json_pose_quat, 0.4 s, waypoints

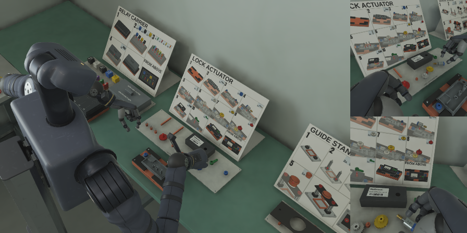R 497 -28 70, 12 44 -89, 98 -19 4, 16, tips 15 25 125, 15 68 126, 7 44 74, -10 40 66, -22 39 60. L 364 219 123, -10 -58 -81, -98 18 0, 14, tips 15 -26 125, 16 -67 125, 6 -44 74, -10 -40 66, -22 -39 60. Camera -113 -804 1388, 38 56 -73, 82 -57 -1
{"right": {"position": [0.497, -0.028, 0.070], "rotation": [0.134, -0.748, -0.621, -0.192], "gripper": 0.016, "thumb": [0.015, 0.025, 0.125], "index": [0.015, 0.068, 0.126], "middle": [0.007, 0.044, 0.074], "ring": [-0.010, 0.040, 0.066], "little": [-0.022, 0.039, 0.060]}, "left": {"position": [0.364, 0.219, 0.123], "rotation": [0.237, 0.611, -0.729, 0.198], "gripper": 0.014, "thumb": [0.015, -0.026, 0.125], "index": [0.016, -0.067, 0.125], "middle": [0.006, -0.044, 0.074], "ring": [-0.010, -0.040, 0.066], "little": [-0.022, -0.039, 0.060]}}

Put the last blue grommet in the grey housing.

{"right": {"position": [0.581, -0.140, 0.050], "rotation": [0.135, -0.771, -0.592, -0.194], "index": [0.015, 0.069, 0.126], "middle": [0.007, 0.044, 0.075], "ring": [-0.010, 0.040, 0.065], "little": [-0.021, 0.039, 0.060]}, "left": {"position": [0.365, 0.219, 0.123], "thumb": [0.015, -0.026, 0.124], "index": [0.015, -0.067, 0.125]}}
